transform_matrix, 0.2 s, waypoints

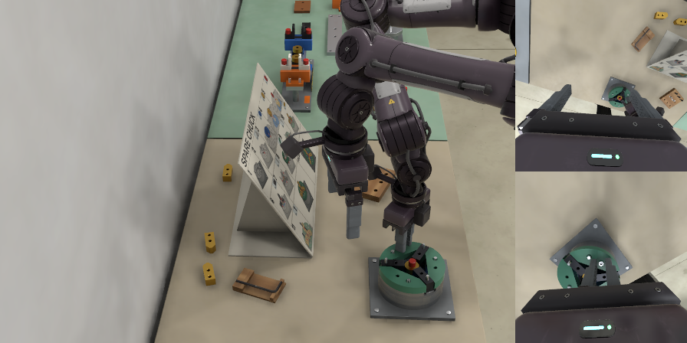R 325 -91 93, 0 0 -100, -74 -67 0, 15. L 506 81 367, 0 0 -100, 0 -100 0, 110. Base. Camera 757 979 1161, -10 -79 -61, -98 16 -5
right matrix: 0.670 -0.742 -0.001 0.325 -0.742 -0.670 -0.001 -0.091 0.000 0.002 -1.000 0.093; gripper: 0.015
left matrix: 1.000 0.000 -0.002 0.506 0.000 -1.000 0.001 0.081 -0.002 -0.001 -1.000 0.367; gripper: 0.110
base: 0.000 0.000 0.000

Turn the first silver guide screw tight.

right matrix: 1.000 -0.028 -0.002 0.325 -0.028 -1.000 -0.002 -0.090 -0.002 0.002 -1.000 0.093
left matrix: 1.000 0.000 -0.001 0.506 0.000 -1.000 0.001 0.081 -0.001 -0.001 -1.000 0.367
base: 0.001 0.000 0.000
